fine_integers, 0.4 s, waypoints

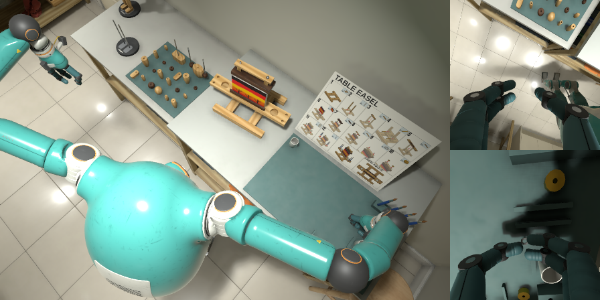R 213 -710 32, 0 0 -100, -44 -90 0, 3, tips 0 -11 129, 12 11 131, -12 7 129. L 341 441 302, 0 0 -100, 0 -100 0, 30, tips 0 25 146, 12 -23 147, -12 -23 147. Base. Camera -25 -278 1102, 33 13 -93, 32 -95 -2
21341,-70958,3249,-30589,7041,-52,296,0,-1143,12904,1152,1075,13126,-1151,652,12920,34069,44079,30185,31412,-43,-26,3046,0,2451,14577,1151,-2305,14685,-1152,-2305,14684,0,0,0

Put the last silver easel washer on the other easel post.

29431,-60788,9041,-30028,4798,315,39,0,-909,12785,1152,679,12939,-1151,664,12914,34076,44087,30169,31409,-45,-29,3035,0,2509,14614,1151,-2281,14697,-1152,-2282,14697,2,-1,0
